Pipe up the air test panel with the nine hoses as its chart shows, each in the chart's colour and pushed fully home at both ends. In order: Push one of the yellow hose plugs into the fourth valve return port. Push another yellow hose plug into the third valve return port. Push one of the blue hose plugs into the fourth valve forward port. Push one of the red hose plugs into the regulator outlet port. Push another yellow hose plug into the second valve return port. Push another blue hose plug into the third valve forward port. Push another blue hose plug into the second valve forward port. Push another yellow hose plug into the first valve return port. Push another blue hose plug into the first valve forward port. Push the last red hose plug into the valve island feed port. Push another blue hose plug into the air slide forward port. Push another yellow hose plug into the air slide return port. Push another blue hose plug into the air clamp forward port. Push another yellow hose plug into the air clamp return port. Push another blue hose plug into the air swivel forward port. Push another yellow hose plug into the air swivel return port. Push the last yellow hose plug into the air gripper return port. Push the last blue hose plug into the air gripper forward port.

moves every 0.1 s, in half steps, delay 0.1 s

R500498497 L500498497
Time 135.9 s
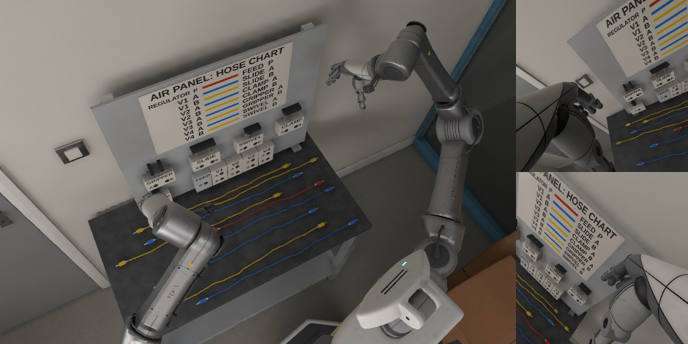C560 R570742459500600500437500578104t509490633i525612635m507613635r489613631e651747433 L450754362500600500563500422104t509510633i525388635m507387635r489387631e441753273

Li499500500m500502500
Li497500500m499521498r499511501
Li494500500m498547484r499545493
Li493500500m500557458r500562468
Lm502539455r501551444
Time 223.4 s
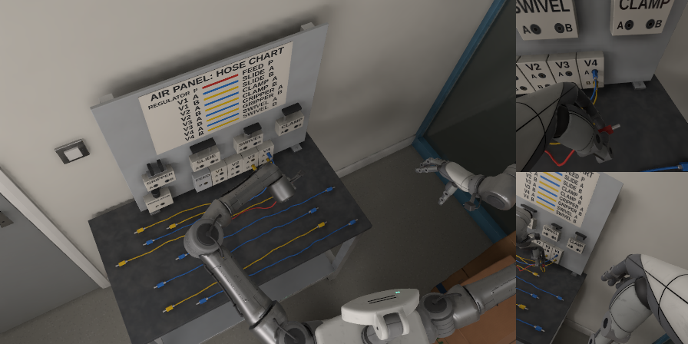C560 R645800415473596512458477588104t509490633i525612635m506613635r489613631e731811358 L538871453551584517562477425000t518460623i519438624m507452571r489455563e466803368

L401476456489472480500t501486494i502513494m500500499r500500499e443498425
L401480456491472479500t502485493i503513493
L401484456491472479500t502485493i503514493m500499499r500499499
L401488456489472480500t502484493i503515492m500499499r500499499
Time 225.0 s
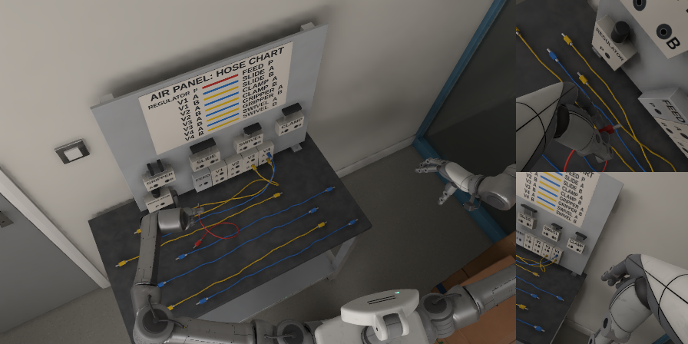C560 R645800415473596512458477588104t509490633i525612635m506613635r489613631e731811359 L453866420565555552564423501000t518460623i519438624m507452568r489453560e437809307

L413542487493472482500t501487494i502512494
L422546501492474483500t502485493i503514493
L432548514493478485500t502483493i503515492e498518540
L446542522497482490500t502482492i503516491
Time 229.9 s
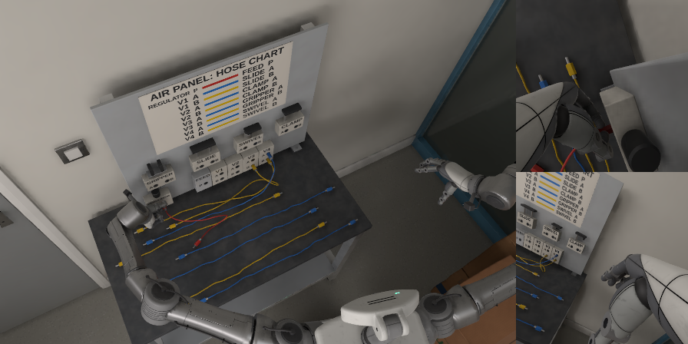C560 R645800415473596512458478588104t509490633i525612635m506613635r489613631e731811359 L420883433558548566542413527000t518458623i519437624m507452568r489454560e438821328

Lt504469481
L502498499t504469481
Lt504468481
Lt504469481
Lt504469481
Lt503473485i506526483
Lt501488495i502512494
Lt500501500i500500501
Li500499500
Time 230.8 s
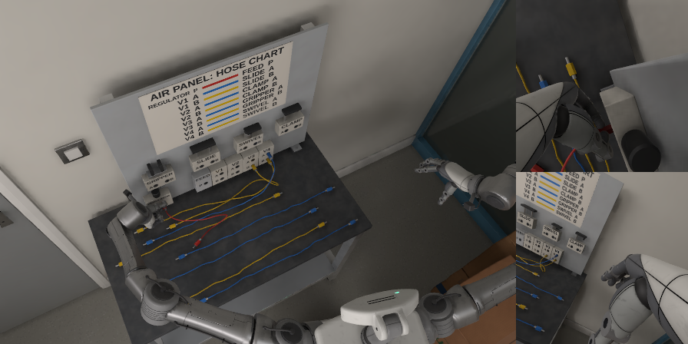C560 R645800415473596512458478588104t509490633i525612635m506613635r489613631e731811359 L420883433558548566542413527000t518459623i519437624m507452568r489454560e438821327

hold
Lt500501500i500499500
Lt500502500i500497500
Lt499508500i499493500m500501503r500501502
Lt499510499i499490499m500501506r500501506
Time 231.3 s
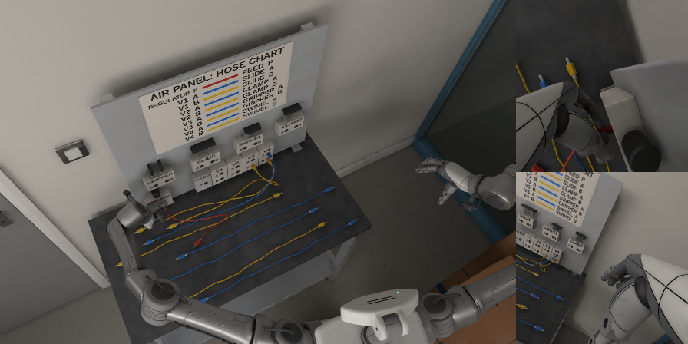C560 R645800415473596512458478588104t509490633i525612635m506613635r489613631e731811359 L420883433558548566542413527002t518461623i519435624m507452568r489454560e438821327

Lt499507500i499495500m500502508r500502508
Li500499500m499500507r500502507
Li500502500m499500506r500501505
hold
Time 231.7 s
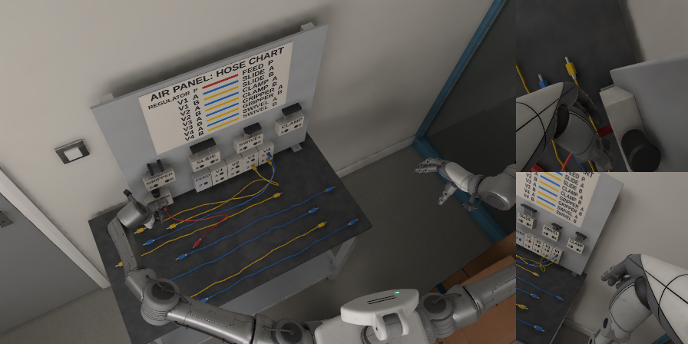C560 R645800415473596512458478588104t509490633i525612635m506613635r489613631e731811359 L420883433558548566542413527013t516470622i518427624m507454576r489456568e438821327

hold
Lr500500501
L499496496
L498494491
L499490483500502500500
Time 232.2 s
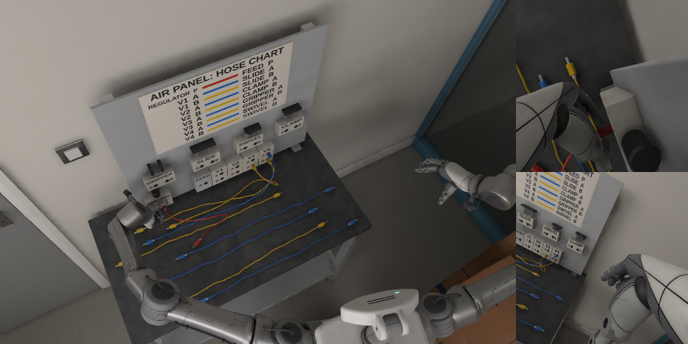C560 R645800415473596512458478588104t509490633i525612635m506613635r489613631e731811359 L420883433558548566542413527013t516470623i518428624m506454579r489457571e438821327

L501484476501504502500
L512478470502506506500
L527474466503512510500
L546470471506518513500
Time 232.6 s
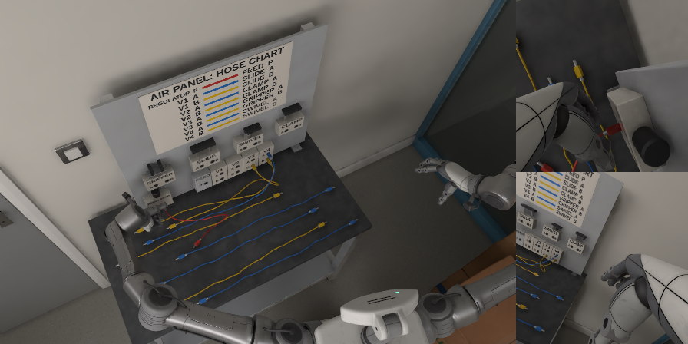C560 R645800415473596512457478588104t509490633i525612635m506613635r489613631e731811359 L420880428558549565544414525013t516470623i518428624m506454579r489457571e437818322

L562472479505524516500
L572476491505528519500
L578480502506530521500
L580484510509530521500
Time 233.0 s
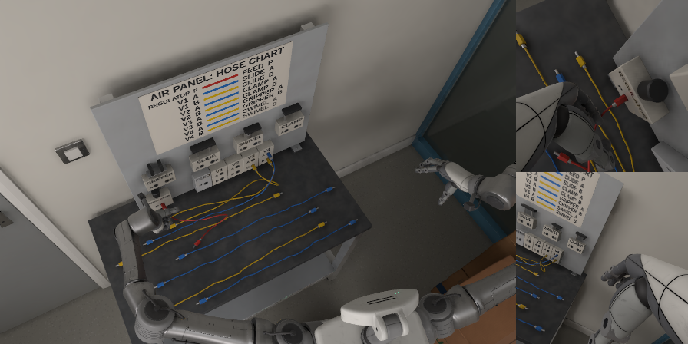C560 R645800415473596512458478588104t509490633i525612635m506613635r489613631e731811359 L433875423562554557558420513013t516470623i518428624m506454579r489457571e437813314

L580488513509530521500
L581490518506530521500
L580490520506530521500e507488528
L578492524507530522500e508488532
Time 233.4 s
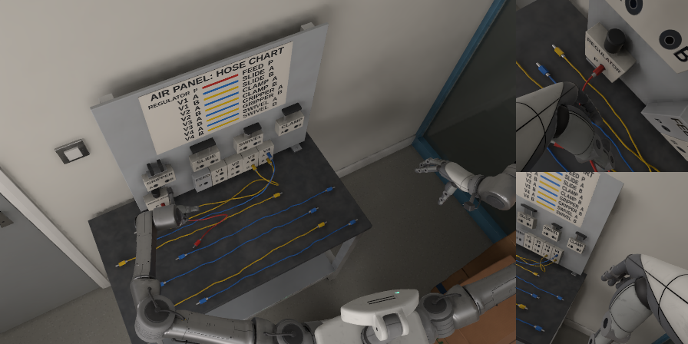C560 R645800415474596512457478588104t509490633i525612635m506613635r489613631e731811359 L450873426564561546571430494013t516470623i518428623m506454579r489457571e438811314

L578492524507530522500e509490537
L580494526509530521500
L578496527509530521500
L578496527507530522500
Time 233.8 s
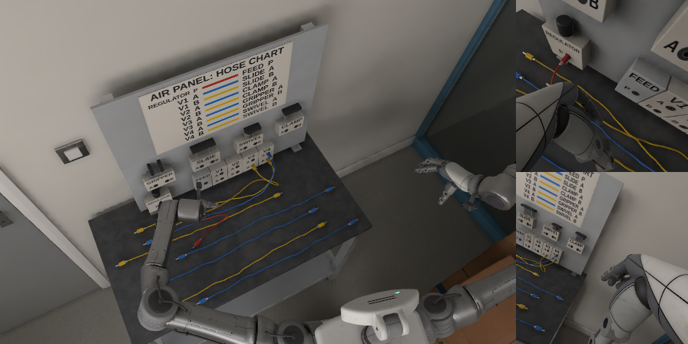C560 R645800415473596512458478588104t509490633i525612635m506613635r489613631e731811359 L467872431562570536578444472013t516470623i518428623m506454579r489457571e439809321

L578498527506528521500
L578498527507528522500
L576500529509530521500e523488558
L576500529509530521500
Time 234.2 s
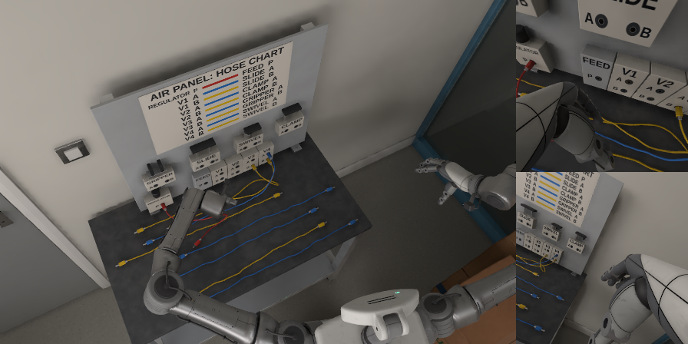C560 R645800415474596512458478588104t509490633i525612635m506613635r489613631e731811359 L484872438557578526578459452013t516470623i518428623m506454579r489457571e443808332

L576502529509528521500
L576504529507528522500
L576508529507528522500
L577512526509530521500
